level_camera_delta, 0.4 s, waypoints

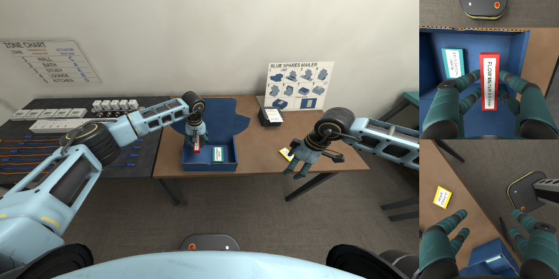R 317 477 253, 0 100 0, -50 0 -87, 73, tips 19 -44 131, 19 45 131, -19 44 131, -19 -44 131. L -60 527 398, -1 100 -1, -100 -1 -2, 22, tips 19 20 131, 19 -19 131, -19 -18 131, -19 20 131. Base. Head 0 52. Camera 1471, 0 79 62, 100 0 0

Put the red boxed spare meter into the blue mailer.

R500500500500500500501t500499500r500499500 L513542501501503500485t500488496i500520492m500519492r500481492
